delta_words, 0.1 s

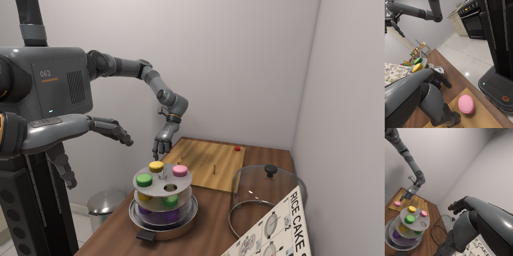R -183 212 392, 35 86 37, 60 -50 62, 96, tips 17 -13 122, 29 106 123, 6 107 125, -18 107 121. L -115 443 861, -1 100 -1, 40 1 92, 39, tips 17 -8 123, 27 -84 125, 6 -44 75, -13 -40 66. Base. Camera 544, 0 35 94, 100 -1 0

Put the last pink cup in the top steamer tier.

R near 1 L left 1 down 16 away 1 tipaway 0t500501500i500500500m500500500r500500500 B500500500
